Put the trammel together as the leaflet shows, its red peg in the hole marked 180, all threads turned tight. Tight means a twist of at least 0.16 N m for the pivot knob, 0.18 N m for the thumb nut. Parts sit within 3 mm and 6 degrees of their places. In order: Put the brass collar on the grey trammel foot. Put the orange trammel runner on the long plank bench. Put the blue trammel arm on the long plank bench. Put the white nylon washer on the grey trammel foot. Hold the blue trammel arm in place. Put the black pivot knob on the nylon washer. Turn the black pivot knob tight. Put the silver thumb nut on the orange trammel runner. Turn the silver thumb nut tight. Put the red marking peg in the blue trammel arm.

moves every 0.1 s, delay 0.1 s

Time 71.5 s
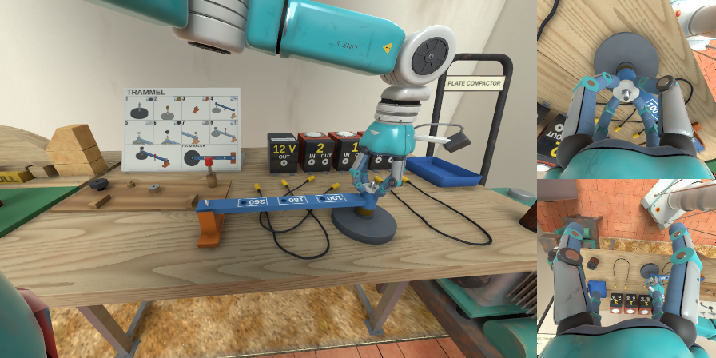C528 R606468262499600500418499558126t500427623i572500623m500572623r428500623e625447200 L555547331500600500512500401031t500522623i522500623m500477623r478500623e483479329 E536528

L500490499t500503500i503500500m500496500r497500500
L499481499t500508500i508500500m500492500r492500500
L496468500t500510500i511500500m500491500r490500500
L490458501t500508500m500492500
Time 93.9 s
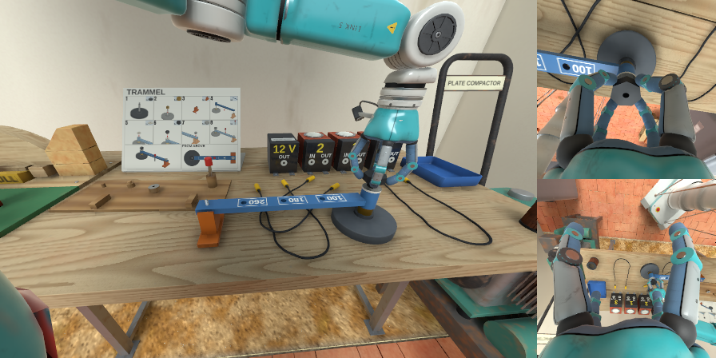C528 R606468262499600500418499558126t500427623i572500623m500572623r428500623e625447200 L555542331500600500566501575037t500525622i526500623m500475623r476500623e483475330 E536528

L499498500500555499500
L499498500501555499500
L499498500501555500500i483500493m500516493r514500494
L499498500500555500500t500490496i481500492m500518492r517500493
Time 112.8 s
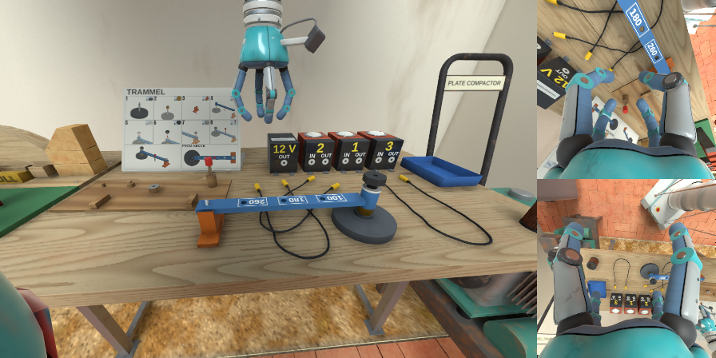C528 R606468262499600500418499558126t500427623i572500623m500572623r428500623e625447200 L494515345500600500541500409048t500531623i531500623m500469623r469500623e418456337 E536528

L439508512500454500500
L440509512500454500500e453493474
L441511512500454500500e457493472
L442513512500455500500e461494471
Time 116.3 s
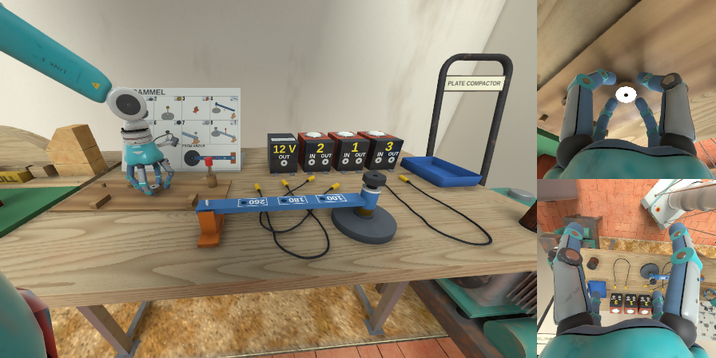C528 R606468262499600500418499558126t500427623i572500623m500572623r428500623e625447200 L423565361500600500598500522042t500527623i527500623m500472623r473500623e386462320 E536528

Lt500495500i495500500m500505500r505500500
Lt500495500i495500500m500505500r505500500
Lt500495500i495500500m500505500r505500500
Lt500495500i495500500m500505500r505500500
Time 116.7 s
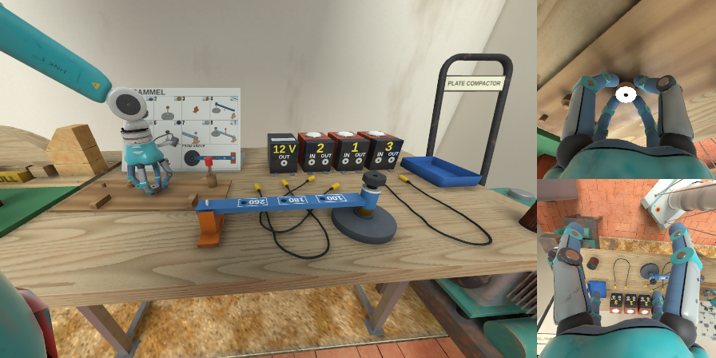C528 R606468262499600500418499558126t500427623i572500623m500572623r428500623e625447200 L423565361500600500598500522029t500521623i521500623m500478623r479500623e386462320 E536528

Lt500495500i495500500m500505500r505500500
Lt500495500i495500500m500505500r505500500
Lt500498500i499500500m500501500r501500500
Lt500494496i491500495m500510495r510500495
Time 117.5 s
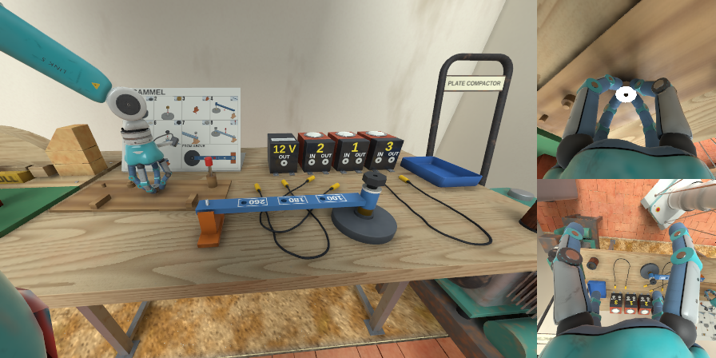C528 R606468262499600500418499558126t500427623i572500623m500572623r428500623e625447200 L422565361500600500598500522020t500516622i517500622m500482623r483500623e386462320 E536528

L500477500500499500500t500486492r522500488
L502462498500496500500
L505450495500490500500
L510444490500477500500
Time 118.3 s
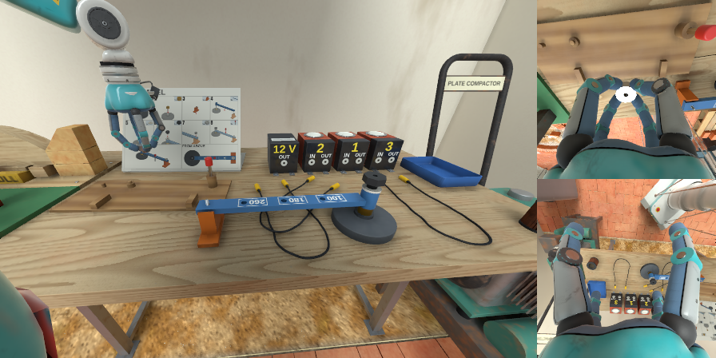C528 R606468262499600500418499558126t500427623i572500623m500572623r428500623e625447200 L432529353500600500563500578020t500516622i517500622m500482623r483500623e380450308 E536528

L533464475500450500500
L536471474500451500500
L539478473500452500500
L540487472500453500500
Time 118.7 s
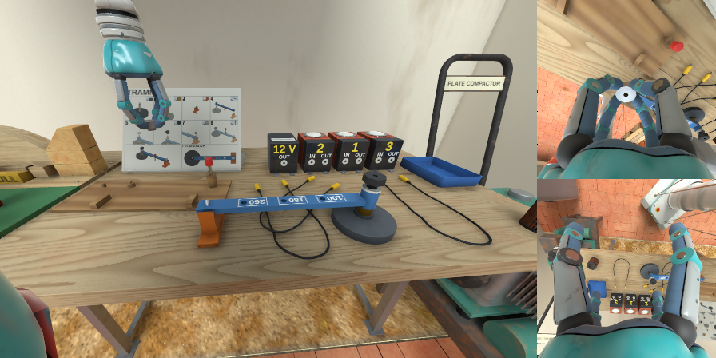C528 R606468262499600500418499558126t500427623i572500623m500572623r428500623e625447200 L448516342500600500496500600020t500515622i517500622m500482623r483500623e382450311 E536528

L540494472500454499500e522503524
L540504472500454499500e525501526
L538514472500454499500e530504528
L533526474500460500500e530511529
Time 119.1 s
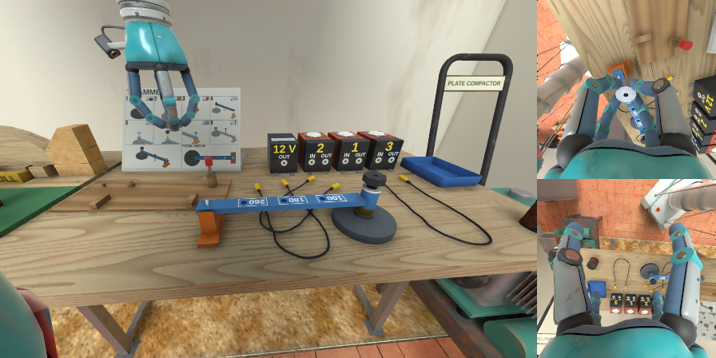C528 R606468262499600500418499558126t500427623i572500623m500572623r428500623e625447200 L465518330500600500435500576020t500515622i517500622m500482623r483500623e393451322 E536528

L527537479500469500500
L518539486500480499500
L507531493500491499500
L501518497500497499500
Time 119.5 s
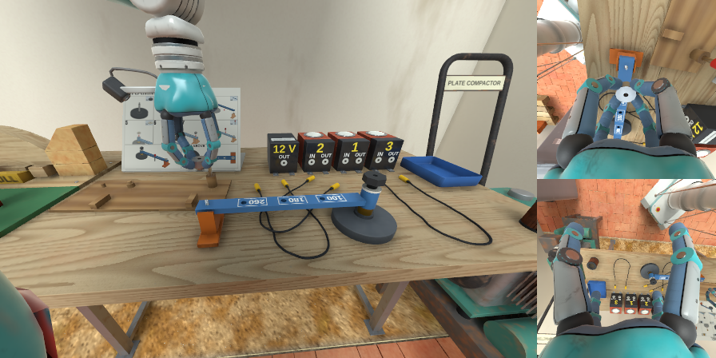C528 R606468262499600500418499558126t500427623i572500623m500572623r428500623e625447200 L473533324500600500415500553020t500515622i517500622m500482623r483500623e403458331 E536528

L499506499
hold
hold
L500499500
L499502500
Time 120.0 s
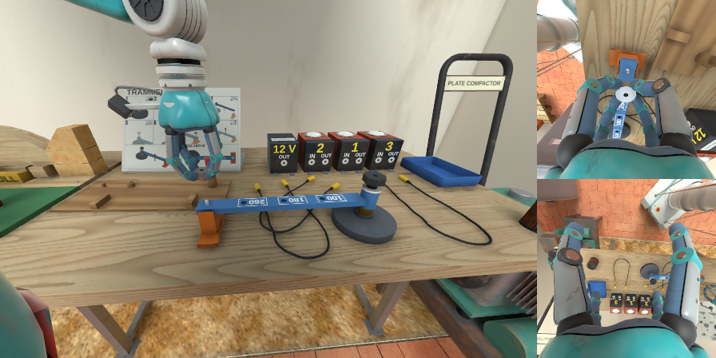C528 R606468262499600500418499558126t500427623i572500623m500572623r428500623e625447200 L473535324500600500415500552020t500515622i517500622m500482623r483500623e403459332 E536528

L499506500
L499511501
L498517501
L498518500
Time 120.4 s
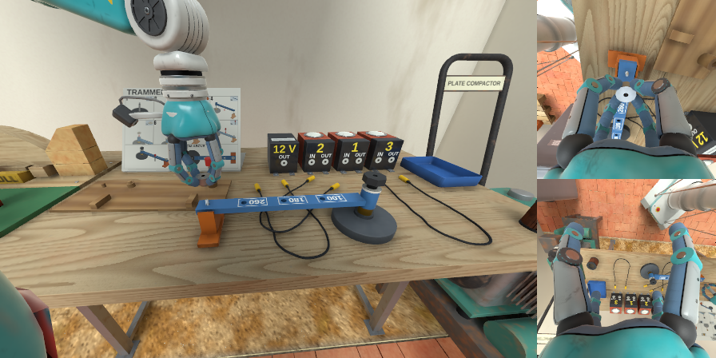C528 R606468262499600500418499558126t500427623i572500623m500572623r428500623e625447200 L472540324500600500415500552020t500515622i517500622m500482623r483500623e404462332 E536528

L499514500
L499508500
L499503499
hold
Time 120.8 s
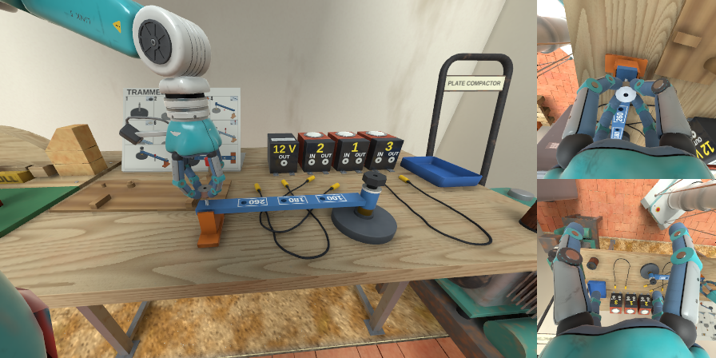C528 R606468262499600500418499558126t500427623i572500623m500572623r428500623e625447200 L472545324500600500415500552020t500515622i517500622m500482623r483500623e404465333 E536528

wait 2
L500499500
L500500500
L499501499
L499502499
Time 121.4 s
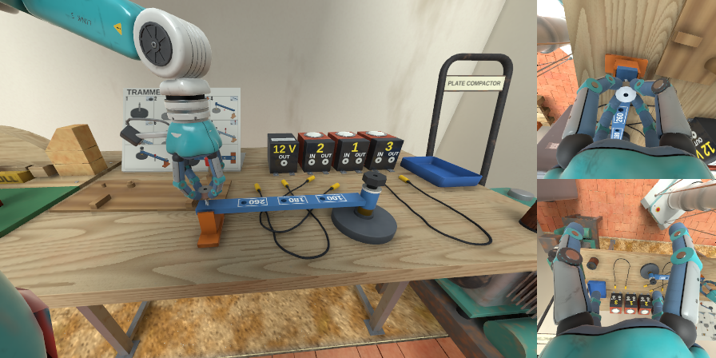C528 R606468262499600500418499558126t500427623i572500623m500572623r428500623e625447200 L472546324500600500415500552020t500515622i517500622m500482623r483500623e404465333 E536528

L499502499
L500502499
L500501499
L499501499
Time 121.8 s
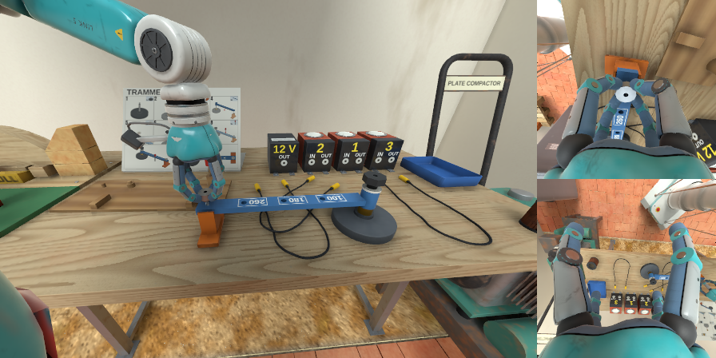C528 R606468262499600500418499558126t500427623i572500623m500572623r428500623e625447200 L472547324500600500415500552020t500516622i517500622m500482623r483500623e405466333 E536528

L499502499
L500502500
L500501500
L500501499
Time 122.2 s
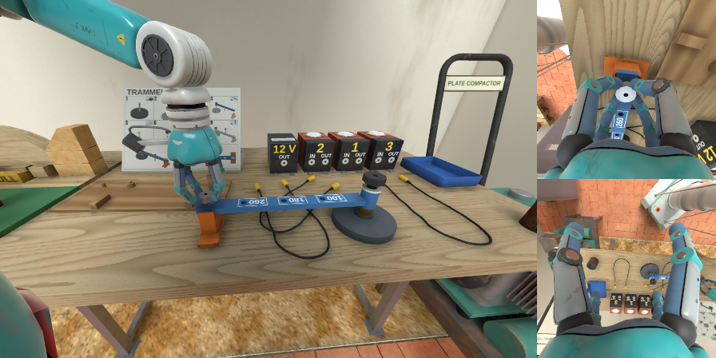C528 R606468262499600500418499558126t500427623i572500623m500572623r428500623e625447200 L472548324500600500415500552020t500515622i517500622m500482623r483500623e405466334 E536528

L500501499
L500502499
hold
L500499500
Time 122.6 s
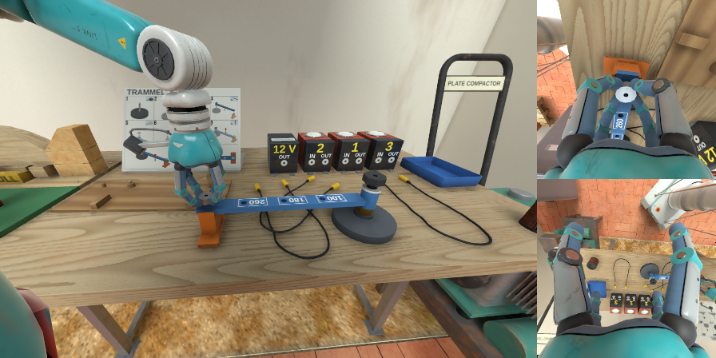C528 R606468262499600500418499558126t500427623i572500623m500572623r428500623e625447200 L472549324500600500415500552020t500516622i517500622m500482622r483500623e405467334 E536528

hold
hold
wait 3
L499499500500513500500
L499499500500529501500
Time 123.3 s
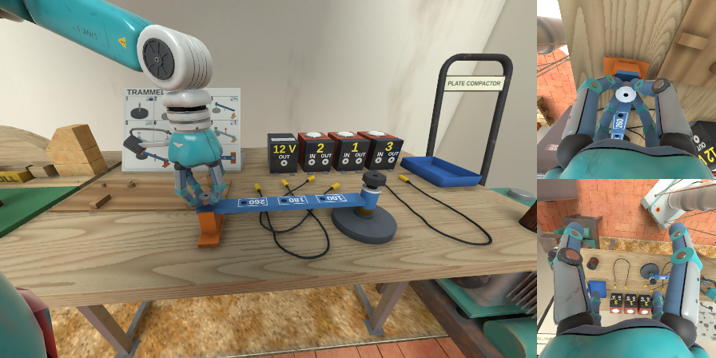C528 R606468262499600500418499558126t500427623i572500623m500572623r428500623e625447200 L472549324500600500419500558020t500516622i517500622m500482622r483500623e405467334 E536528

L500499499500542501500
L500499499500550500500i480499489r522499488
L499499499500555500500e501496500
L499499499500556500500
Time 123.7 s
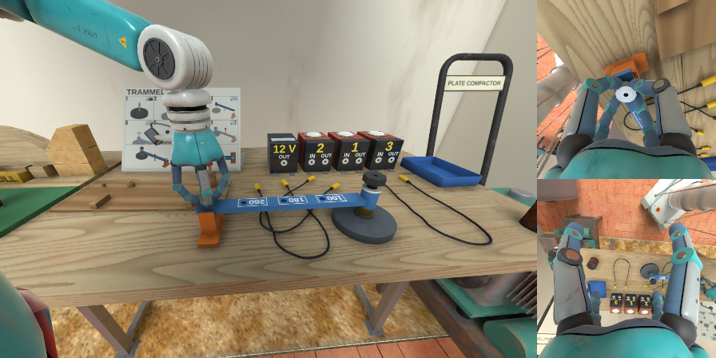C528 R606468262499600500418499558126t500427623i572500623m500572623r428500623e625447200 L472549324500600500475500597020t500516622i517500622m500482622r483500623e405466334 E536528

L500499499500555501500i480499489r522499487
L500499499500556501500
L499499499500556500500e502496500
L499499499500556500500
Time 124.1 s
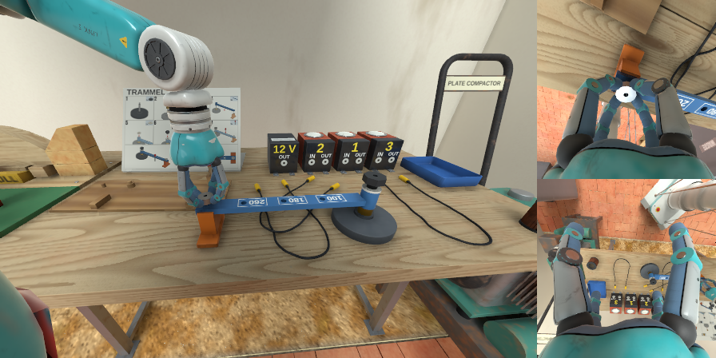C528 R606468262499600500418499558126t500427623i572500623m500572623r428500623e625447200 L472549324500600500553500584020t500516622i517500622m500482622r483500623e406465334 E536528

L499499499500556500500
L499499499500556501500
L499499499500556501500e503497501
L499499499500555500500
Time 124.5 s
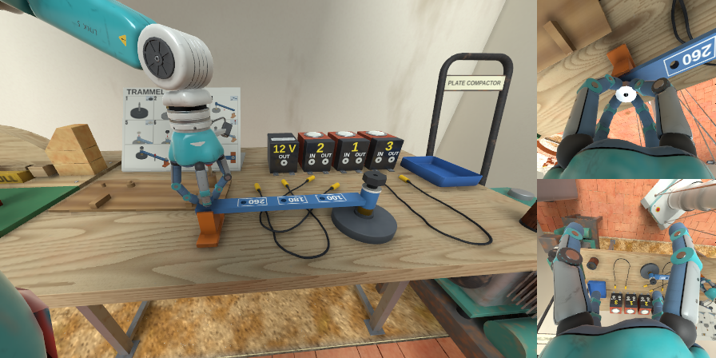C528 R606468262499600500418499558126t500427623i572500623m500572623r428500623e625446200 L472549324500600500598500518020t500516622i517500622m500482622r483500623e407464334 E536528

L499499500500555500500
L499499500500556500500
L499499500500556500500e502495500
L499498500500556500500
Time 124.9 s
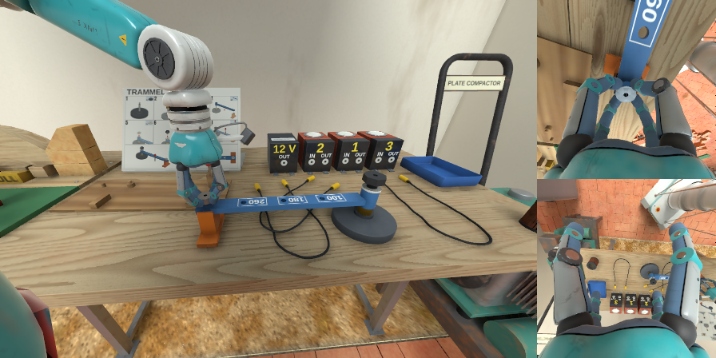C528 R606468262499600500418499558126t500427623i572500623m500572623r428500623e625446200 L472549324500600500581500441020t500516622i517500622m500482622r483500623e407463334 E536528

L499498500500556500500
L499499500500556500500
L499499499500556500500
L500498499500556500500e504495501
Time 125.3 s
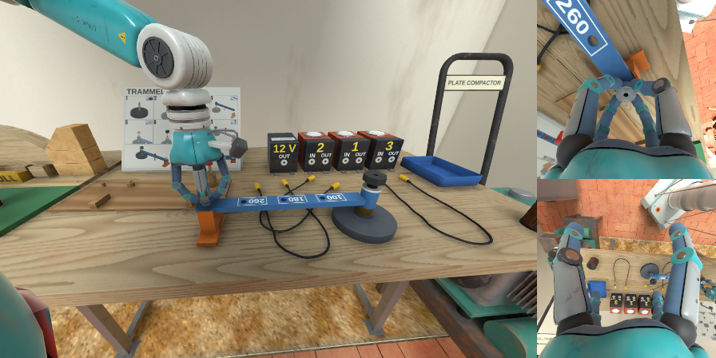C528 R606467262499600500418499558126t500427623i572500623m500572623r428500623e625446200 L472548324500600500512500401020t500516622i517500622m500482622r483500623e407462334 E536528

L500498499500556500500
L500499500501556500500
L500499499501556500500
L500498499500556501500
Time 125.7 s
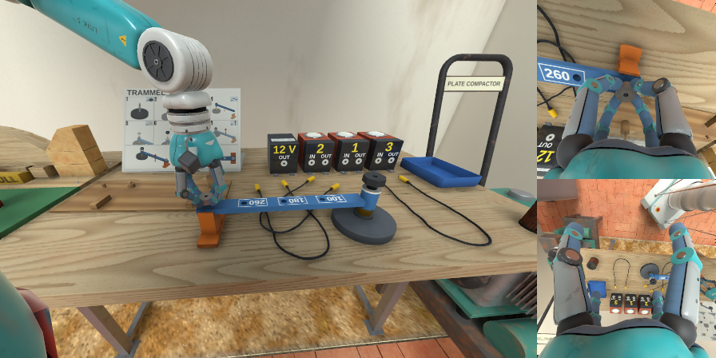C528 R606468262499600500418499558126t500427623i572500623m500572623r428500623e625447200 L472549324500600500435501424020t500516622i517500622m500482622r483500623e408461334 E536528

L500498499500556501500e503495501
L500498500500554500500
L500498499500544500500
L500498499500532500500
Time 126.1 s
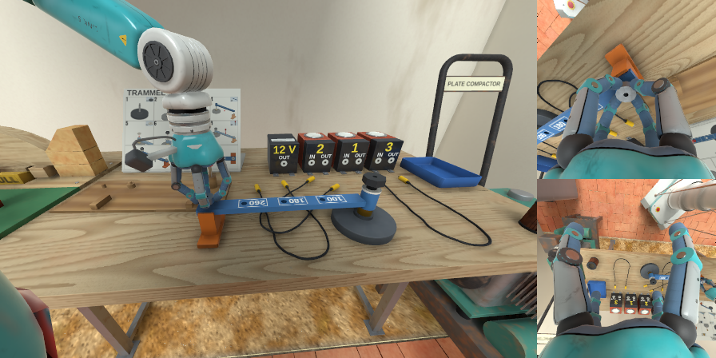C528 R606468262499600500418499558126t500427623i572500623m500572623r428500623e625447200 L472549324500600500401500488020t500516622i517500622m500482622r483500623e409460335 E536528

L500498499500518500500
hold
L500498499500501500500
hold
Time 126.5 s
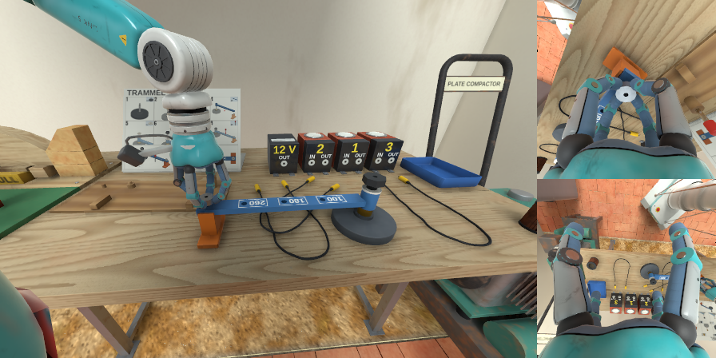C528 R606468262499600500418499558126t500427623i572500623m500572623r428500623e625447200 L472549324500600500400500505020t500516622i517500622m500482622r483500623e409460335 E536528

Lt500489494i484499492m500517491r517499491
L500499500500498500500t500496499i494500498m500506498r506500498
L500499500500496500500t500501500i501500500m500499500r499500500
L500499500500492500500t500502500i502500500m500498500r498500500
L499500500500488500500t500503500i503500500m500497500r497500500
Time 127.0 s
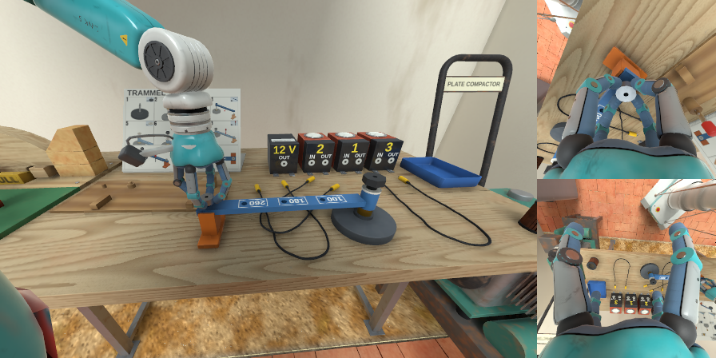C528 R606468262499600500418499558126t500427623i572500623m500572623r428500623e625447200 L472549324500600500400500498024t500518623i519500623m500480623r481500623e409460335 E536528

L499500499500478500500t500504500i504500500m500496500r496500500
L499499499500467500500t500507500i506500500m500494500r494500500
L500499499500456500500m500496500r495500500e500501500
L499499500500449500500
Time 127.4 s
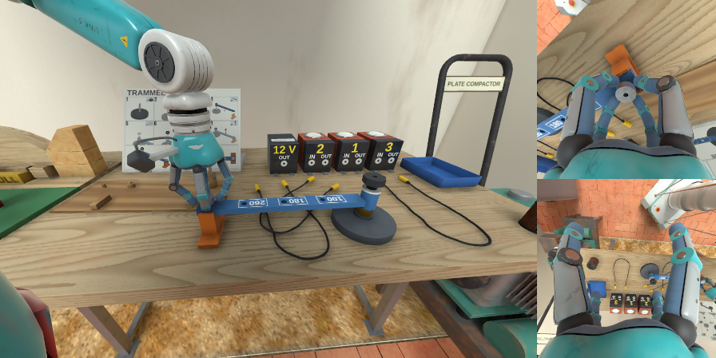C528 R606468262499600500418499558126t500427623i572500623m500572623r428500623e625447200 L472549324500600500411500454036t500524623i524500623m500475623r476500623e409461335 E536528

L500498500500447500500r498500500
L499498500501447500500
L499499499501446500500e500502500
L500499499500446499500
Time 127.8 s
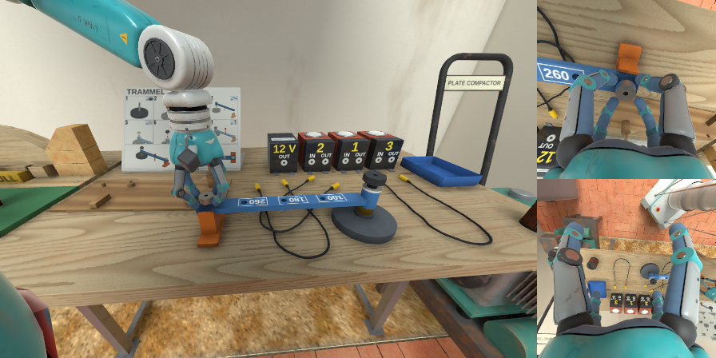C528 R606467262499600500418499558126t500427623i572500623m500572623r428500623e625446200 L472549324500600500470500405038t500526623i525500623m500475623r474500623e408461334 E536528

L500499499500446499500
L499499499500446500500e499500501
L499498499500447500500
L500499500500446500500
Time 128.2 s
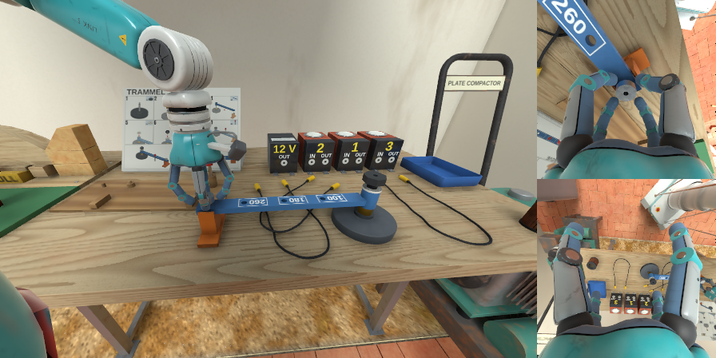C528 R606468262499600500418499558126t500427623i572500623m500572623r428500623e625447200 L472550324500600500546500411038t500526623i526500623m500475623r474500623e408463334 E536528

L500500500500446500500
L500499500501446499500
L499498499501446499500e499500499
L499498499500446500500
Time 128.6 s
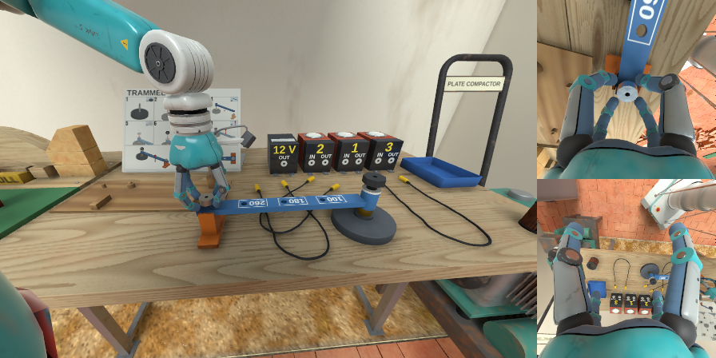C528 R606468262499600500418499558126t500427623i572500623m500572623r428500623e625447200 L472550324500600500596500471038t500526623i526500623m500475623r474500623e407464334 E536528

L500498499500446500500
L500499500500447500500
L499499499500446500500
L499499499500446499500e499502499
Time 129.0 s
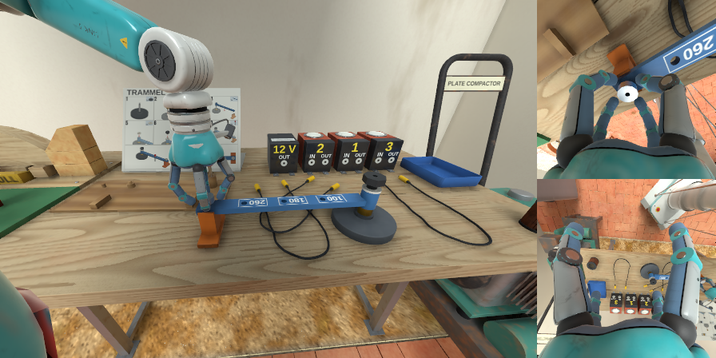C528 R606468262499600500418499558126t500427623i572500623m500572623r428500623e625447200 L472549324500600500588500548038t500526623i526500623m500475623r474500623e406465334 E536528

L500499499501446499500
L500499500501447500500
L499499499500446500500e499502500
L499499499500448500500
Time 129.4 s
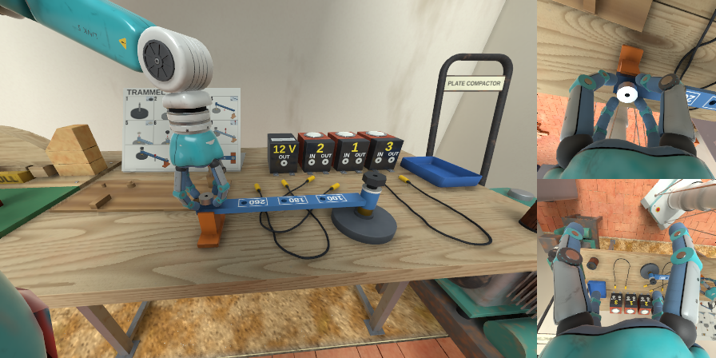C528 R606468262499600500418499558126t500427623i572500623m500572623r428500623e625447200 L472549324500600500527500596038t500526623i526500623m500475623r474500623e406466334 E536528

L500498499500456500500
L500498500500468500500
L499499500500482500500
hold
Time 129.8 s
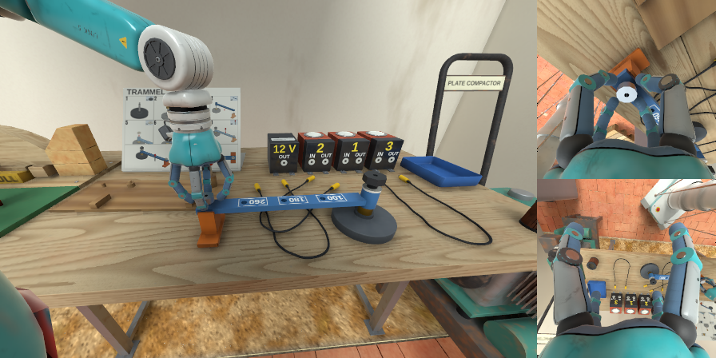C528 R606468262499600500418499558126t500427623i572500623m500572623r428500623e625446200 L472549324500600500479500598038t500526623i526500623m500475623r474500623e405467334 E536528

hold
hold
Lt500495500i496500500m500504500r505500500
hold
Lt500495500i496500500m500504500r505500500
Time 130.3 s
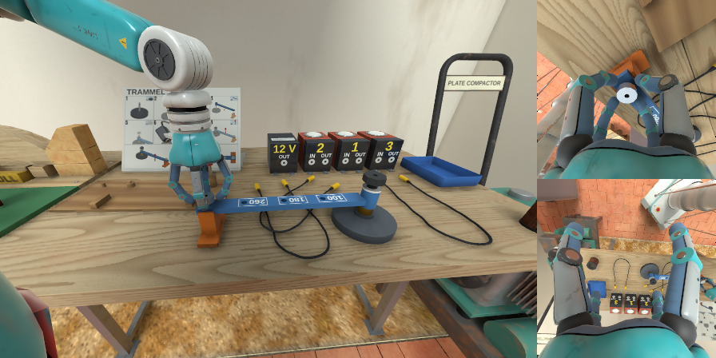C528 R606468262499600500418499558126t500427623i572500623m500572623r428500623e625446200 L472549324500600500478500598032t500522623i523500623m500477623r477500623e405467334 E536528

Lt500495500i495500500m500505500r505500500
Lt500496500r505500500
Lt500495500i495500500m500505500r500500499
Lt500501500i495500500m500500499r499500499
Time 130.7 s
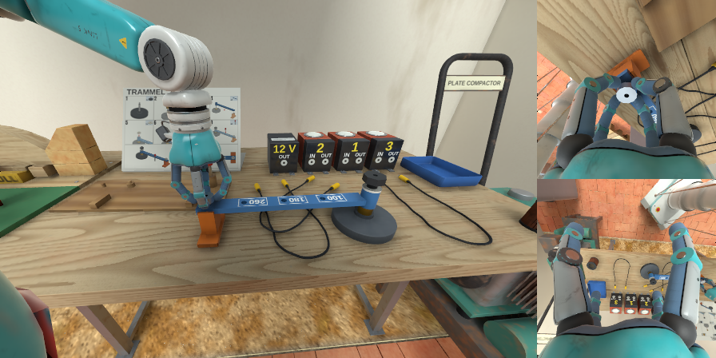C528 R606468262499600500418499558126t500427623i572500623m500572623r428500623e625447200 L472549324500600500478500598024t500518623i518500623m500480624r479500624e405467334 E536528

Lt500501500i495500500m500499500
Lt500498499i499500499m500502499r501500499
Lt500492497i492500496m500511496r510500497
Lt500489495i487500493m500515493r514500494
Lt500489495i485500493m500516493r516500494
L500498499500507500500t500488494i485500492m500517492r516500493
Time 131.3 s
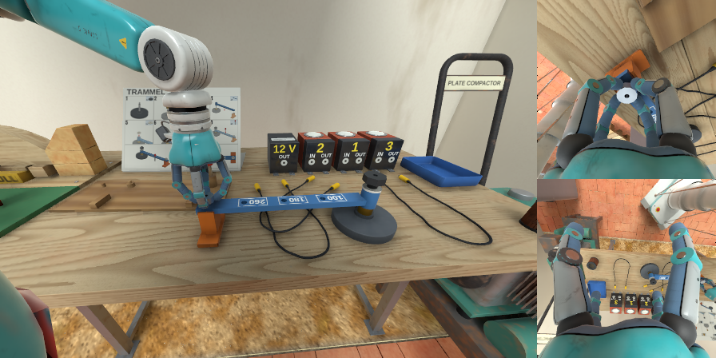C528 R606468262499600500418499558126t500427623i572500623m500572623r428500623e625446200 L472549324500600500478500598022t500517623i515500623m500481623r480500623e405467334 E536528

L500498499500520500500
L500498499500535500500e502495501
L500498499500547500500
L500499499500553500500
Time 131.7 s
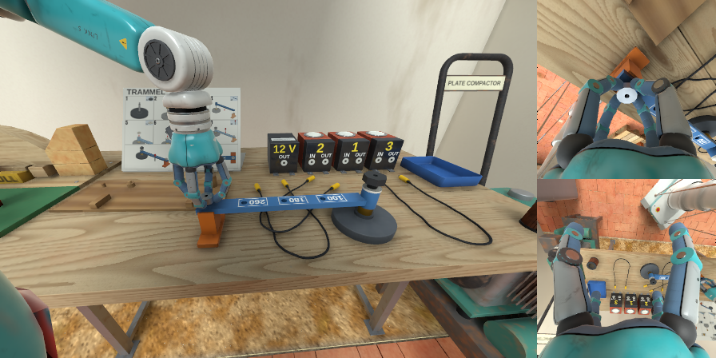C528 R606468262499600500418499558126t500427623i572500623m500572623r428500623e625447199 L472550324500600500515500599021t500516623i515500622m500482623r480500623e406466334 E536528

L500499499500555500500
L499498500500556500500
L499498499500556500500e501494500
L499498499500556500500
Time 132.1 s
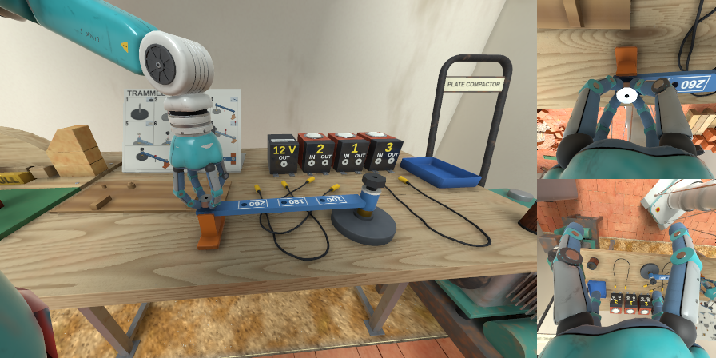C528 R606469262499600500418499558126t500427623i572500623m500572623r428500623e625447200 L472550324500600500582500557021t500516623i515500622m500482623r481500623e406465334 E536528

L499498499500557501500t500488494i485500492m501517492r517500492
L499498499500556501500m501517492
L499498500500556500500t500486493i483500490m501519490r519500490
L498498500500556500500t500485492i481500489m501521488r521500489e500496499
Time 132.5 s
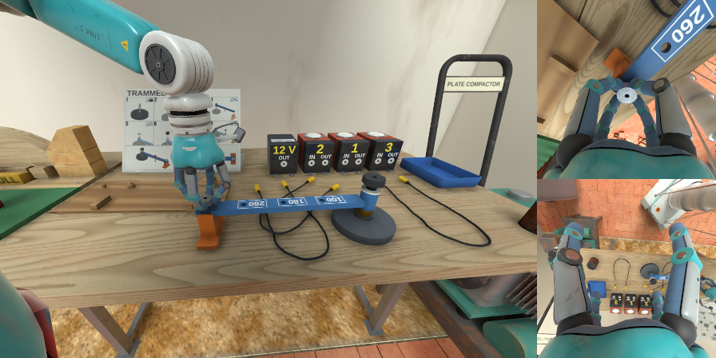C528 R606469262499600500418499558126t500427623i572500623m500572623r428500623e625447200 L472550324500600500598500478021t500516623i515500622m500482623r481500623e407465334 E536528

L498498499500556500500t500484491i480500488m501522487r522500488
L498498499500556501500
L498498499500556501500m501522488e502496500
L498498499500556501500
